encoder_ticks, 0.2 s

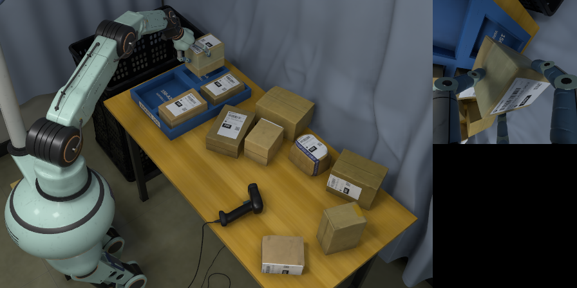R joints -31 63 53 -33 35 52, 705 345 192, 54 0 -84, 84 1 54, 95, tips 0 -45 147, 56 24 147, -55 24 147. Torso joints 306. Base. Camera -182 -999 1467, 39 53 -76, 80 -60 -1
1701,2759,2646,1677,2451,2641,95,0,-45,147,56,24,147,-55,24,147,306,0,0,2048

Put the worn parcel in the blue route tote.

1685,2814,2572,1675,2467,2647,80,0,-42,147,29,21,146,-29,21,146,306,0,0,2048
